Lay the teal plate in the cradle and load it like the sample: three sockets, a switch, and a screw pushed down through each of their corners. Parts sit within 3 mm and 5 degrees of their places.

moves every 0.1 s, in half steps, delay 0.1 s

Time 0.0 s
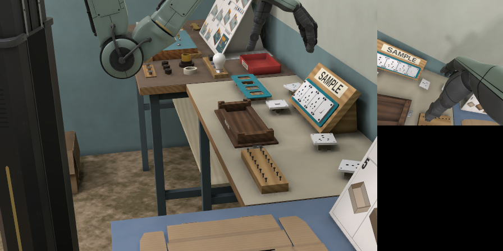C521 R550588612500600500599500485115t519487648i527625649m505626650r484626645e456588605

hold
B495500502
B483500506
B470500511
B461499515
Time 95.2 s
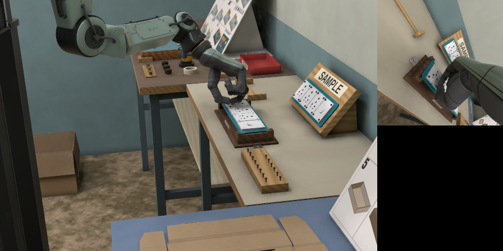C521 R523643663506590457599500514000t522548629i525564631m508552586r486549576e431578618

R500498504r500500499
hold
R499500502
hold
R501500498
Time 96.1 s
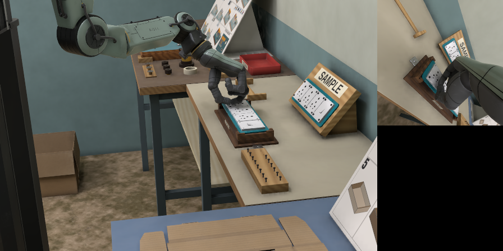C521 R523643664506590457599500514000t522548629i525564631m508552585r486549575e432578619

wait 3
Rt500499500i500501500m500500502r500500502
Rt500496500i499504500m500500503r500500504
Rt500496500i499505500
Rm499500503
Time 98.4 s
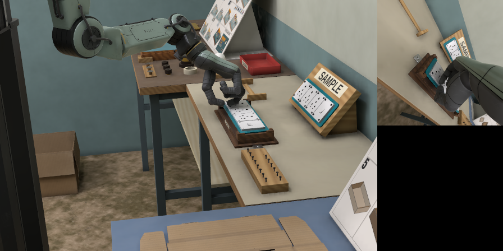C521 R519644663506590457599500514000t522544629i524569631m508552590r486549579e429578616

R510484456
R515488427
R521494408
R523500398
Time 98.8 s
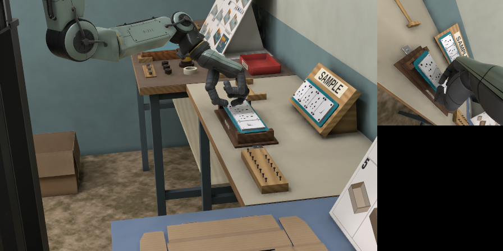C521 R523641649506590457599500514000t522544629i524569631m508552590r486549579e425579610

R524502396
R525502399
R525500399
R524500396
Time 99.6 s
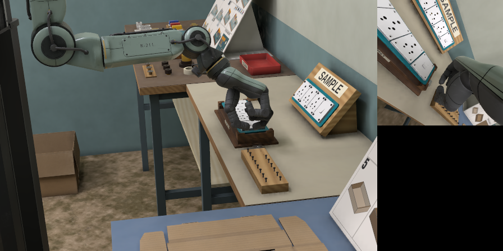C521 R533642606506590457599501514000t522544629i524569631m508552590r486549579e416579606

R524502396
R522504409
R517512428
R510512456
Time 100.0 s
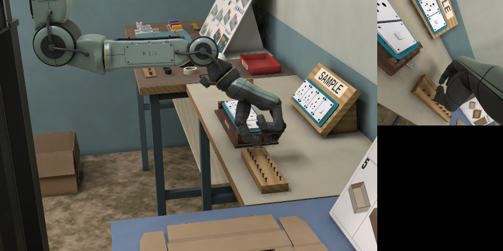C521 R537643585506590457599500514000t522544629i524569631m508552590r486549579e419579607

R504506482
hold
R501500503498500499500
hold
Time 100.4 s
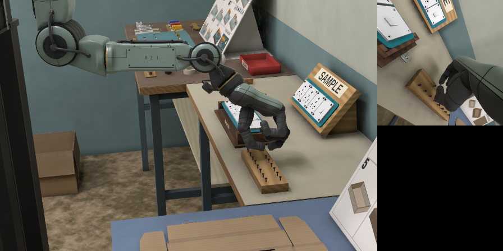C521 R538644581506590457599500514000t522544629i524569631m508552590r486549579e421579607

R500500500
R500506500
R501514503
R500518504
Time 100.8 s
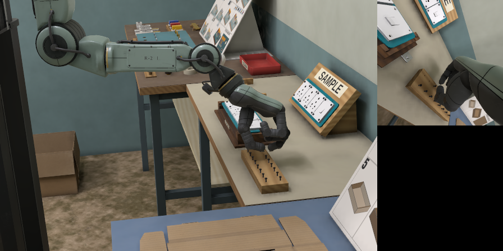C521 R538645582506590456599500514000t522544629i524569631m508552590r486549579e421579607

R499514502
R500508500
hold
hold
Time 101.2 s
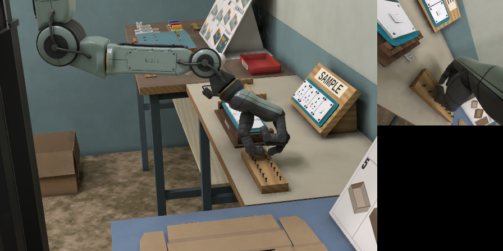C521 R538648582506590456599500514000t522544629i524569631m508552590r486549579e421579606

hold
Rt500504500i500496500
Rt501506500i501495500
Ri501495500
Rt500501499i500499499
Rm500500498r500500498
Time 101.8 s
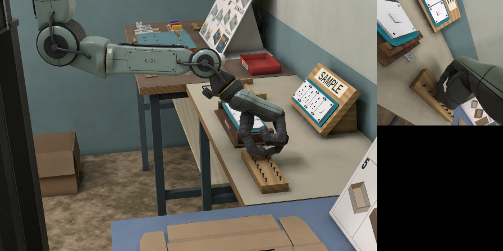C521 R538648582506590456599500514000t522548630i525566631m508552590r486549579e421579606

Rt500502499i500498499m500500497r500500497
R500496500t500502499m500500496
R500486500r500500498
R499474511
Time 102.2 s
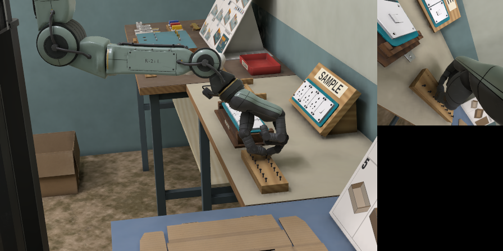C521 R538647582506590456599500514000t522547629i525566631m508552587r486549577e421579606

R498460528m500500499
R495464556
R494480584
R494494604
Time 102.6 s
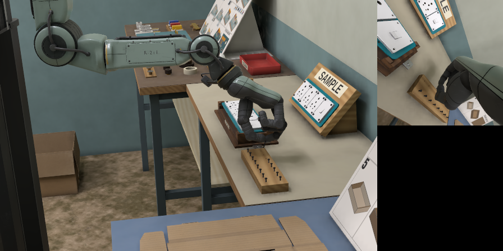C521 R538640588506590456599500514000t522548629i525565631m508553585r486549575e419579607

R494500608
R495500606
R493498606
R492498607
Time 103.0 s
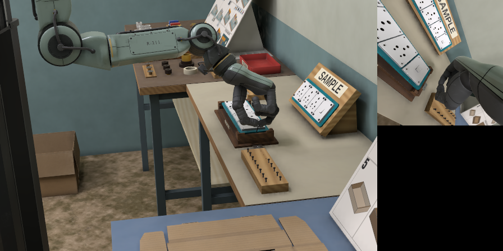C521 R536639614507589456599500514000t522548629i525565631m508553585r486549575e422579607

R494500608
R494500608
R494498608
R494498608504500502500
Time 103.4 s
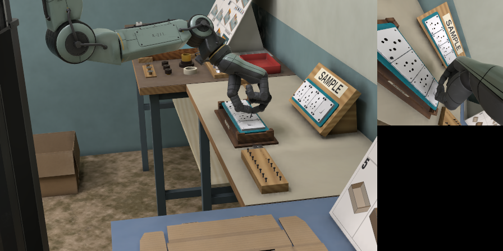C521 R535639635507589456599499514000t522548629i525565631m508553585r486549575e427579610

R495498606
R495498606
R494498608
R494502595
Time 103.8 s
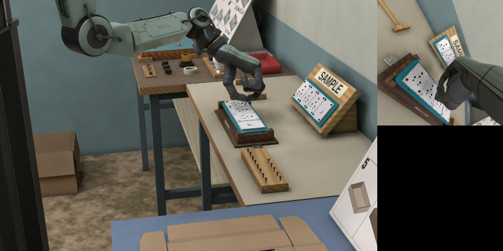C521 R533639659506590456599500514000t522548628i525565631m508553585r486549575e435577620

R494508575
R495510547
R498504517
hold
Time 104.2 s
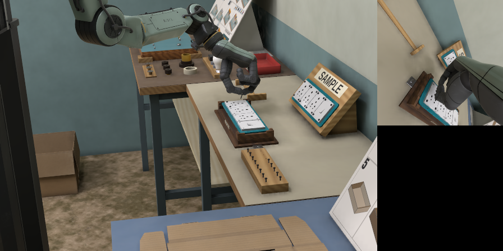C521 R532640676506590456599500514000t522548628i525565631m508553585r486549575e441574630

R501500498
hold
R503502504
R509502509
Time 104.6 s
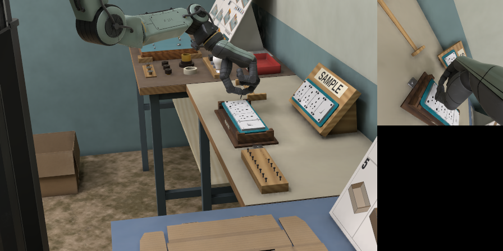C521 R532640676506590457599500514000t522548628i525565631m508553585r486549575e442574630

R513504511
R509504509
R505504504500498500500
R502504501
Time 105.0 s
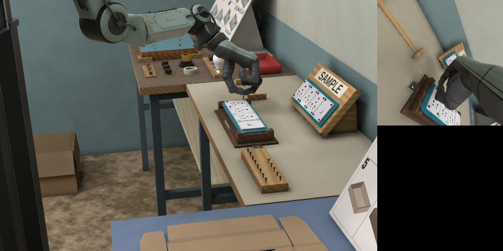C521 R534641678506590457599500514000t522548628i525565631m508553585r486549575e444573632

R501504498
R502504496
R502504496
R501504498
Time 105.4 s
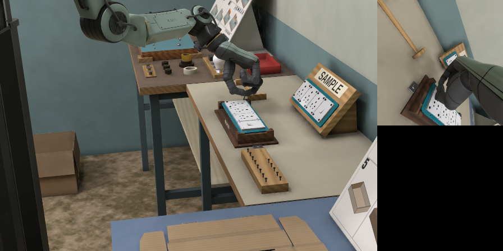C521 R534642678506590457599500515000t522548628i525565631m508553585r486549575e444573632

R499502497
R497502496
R498502495
R498504495
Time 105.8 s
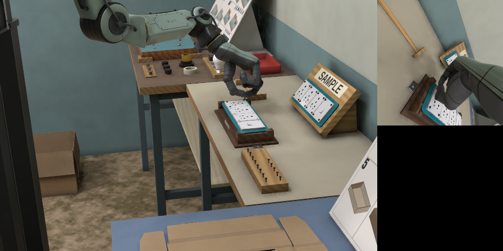C521 R534643677506590457599500515000t522548628i525565631m508553585r486549575e444573632

R498506495
R498508495
R498510495
hold
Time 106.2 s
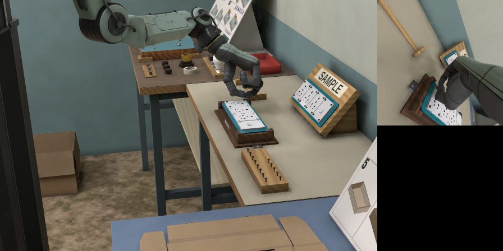C521 R534643677507590457599500515000t522548628i525565631m508553585r486549575e443573631

hold
R499504497
R501500498
R502500501
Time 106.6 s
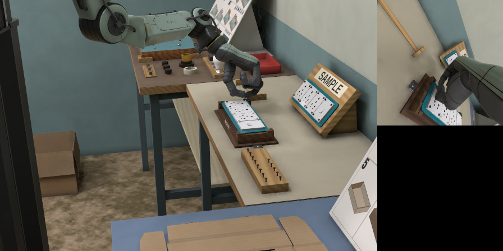C521 R534643677506590457599500515000t522548628i525565631m508552585r486549575e443574631

R501500503
hold
hold
R501500498
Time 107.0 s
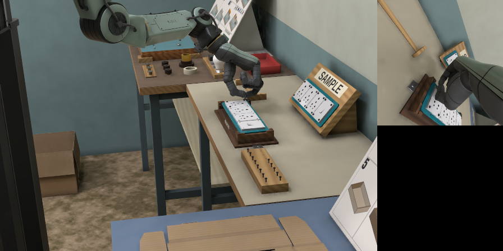C521 R535643677506590457599500515000t522548628i525565631m508552585r486549575e444573631

hold
R499504497
R499506497
hold
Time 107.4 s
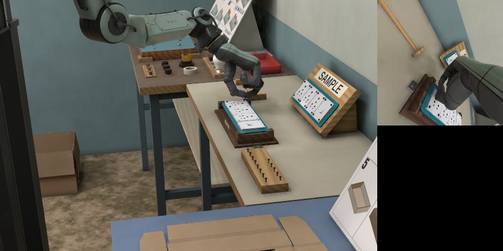C521 R535643677506590457599500515000t522548628i525565631m508552585r486549575e444573631

hold
R501502498
R501500498
R500498500
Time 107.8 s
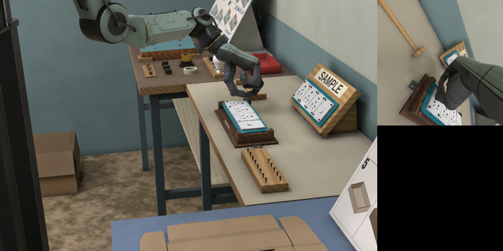C521 R535643676506590457599500515000t522548628i525565631m508552585r486549575e444573631

hold
R501500503
hold
R500500500
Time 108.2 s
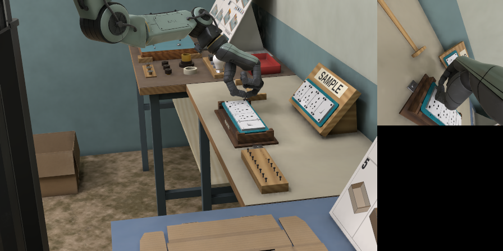C521 R535643677506590457599500515000t522548628i525565631m508552585r486549575e444573631

R500502496
R500504496
R499506497
hold
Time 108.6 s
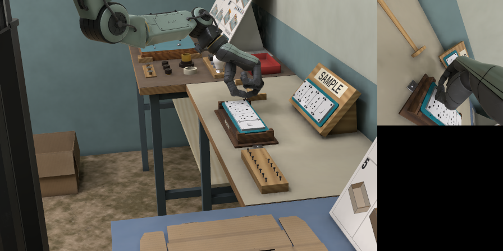C521 R535643676506590457599500515000t522548628i525565631m508552585r486549575e444573631

hold
Rt501501500
Rt501500500i500499500
Rt500499500i500501500
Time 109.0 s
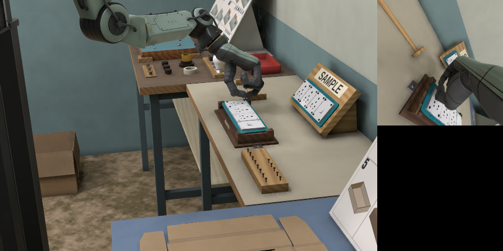C521 R535643677507590457599500515000t522548628i525565631m508552585r486549575e444573631

hold
R499504497t500499500i500502500
Rt500499500
Rt500497500i500502500
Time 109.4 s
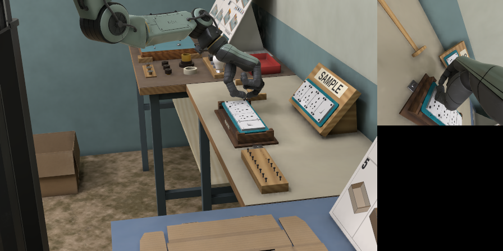C521 R535643676506590457599500515000t522547628i525567631m508552585r486549575e444573631

Ri499502500
R500498500
R500492500m500500502r500500502
R498484499m500500503r500500503
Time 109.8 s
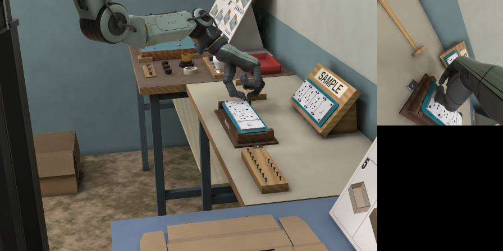C521 R535643676506590457599500515000t522544628i524569631m508552585r486549576e444573631

R492486498r500500503
R485492499m500500503
R481498497r500500501
R479504497
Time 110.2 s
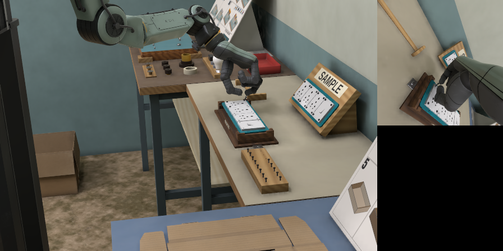C521 R532641676506590457599500515000t522544628i524569631m508552589r486549579e441574629

R486512497
R496516498
R502516501
R500514500
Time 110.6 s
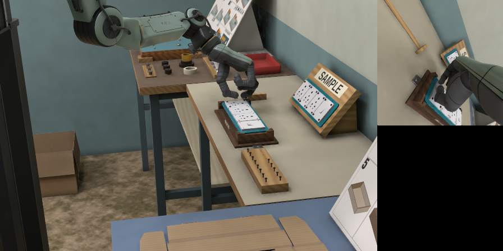C521 R530643676507590457599500515000t522544628i524569630m508552589r486549579e440575629

hold
Ri500501501
R502494496
R502488492i500502501
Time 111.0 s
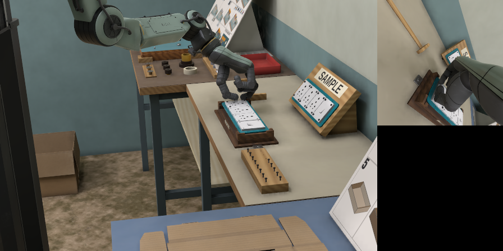C521 R530644676507590457599500515000t522544628i525568630m508552589r486549579e441575629

R503484466
R506486434i499502501
R508492406i499501501
R510496393i500499500
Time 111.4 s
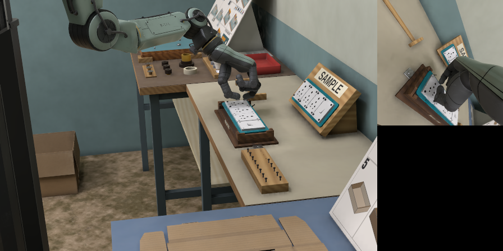C521 R531641663506590457599500515000t522544628i524570631m508552589r486549579e436577621

R510500389
R509502391
R509502391
R510502389
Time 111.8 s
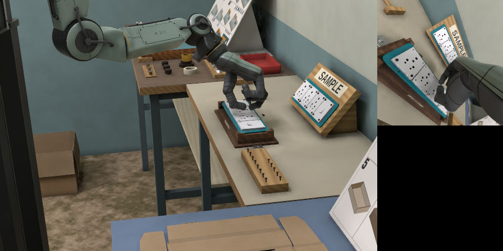C521 R533641642506590458599501515000t522544628i524569631m508552589r486549579e430579613

R510502389
R510502389
R509500391
R509502391
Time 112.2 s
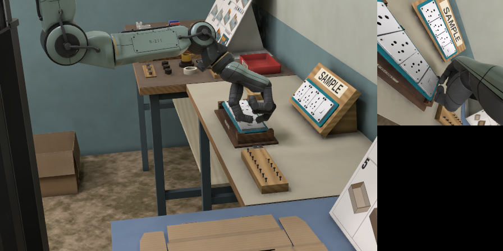C521 R536642614506590458599501515000t522544628i524569631m508552589r486549579e421579607

R512500390
R510502389
R509502391
R510502393
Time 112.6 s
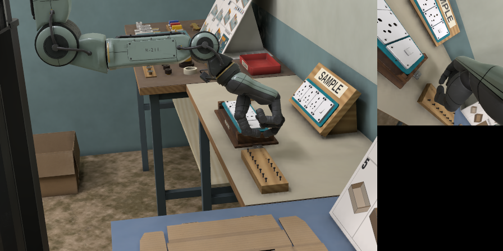C521 R538642593506590458599500515000t522544628i524569631m508552589r486549579e419579607

R509508413
R506514438
R503510466
hold
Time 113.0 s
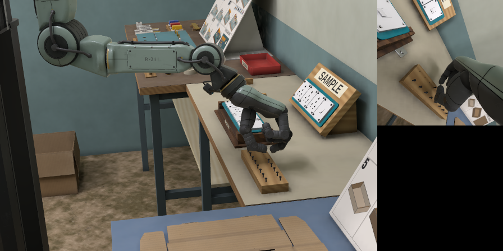C521 R539644576506590458599500515000t522544628i524569631m508552589r486549579e422579606

hold
R499500502498502499500
hold
hold
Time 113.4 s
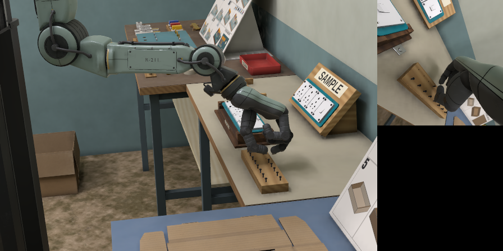C521 R539644576506590457599500514000t522544628i524569631m508552589r486549579e422579606

R502482528504486502500
R501468556508474502500
R503474580510462503500
R504490596513454504500
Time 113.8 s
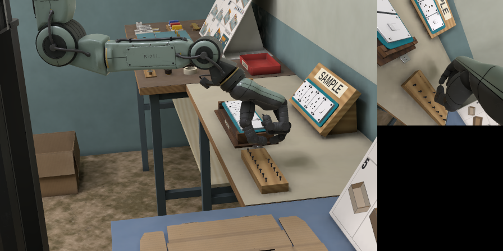C521 R540640586512592462595500531000t522544628i524569631m508552589r486549579e421579607

R507500604514450507500
R508504606514450507500
R508504606513450509500
R508504606514450511500
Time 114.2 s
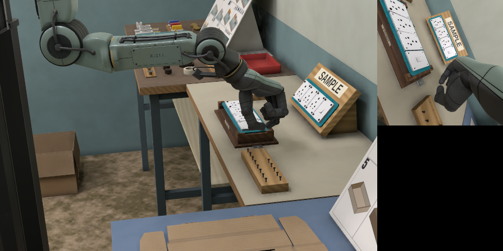C521 R541640607518595474580501560000t522544628i524569631m508552589r486549579e423579606

R508504606514450511500
R508504606512448512500
R508504606511448514500
R510504607511450514500
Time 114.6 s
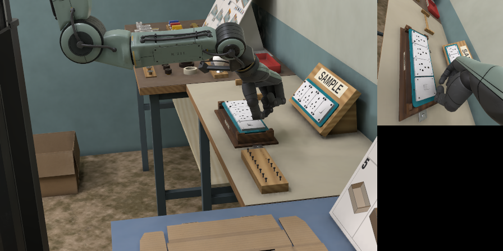C521 R543641631516598488552501585000t522544628i524569631m508552589r486549579e434578607

R510504607509450513500
R510502607506450514500
R510502598506454514500
R510504589505458513500
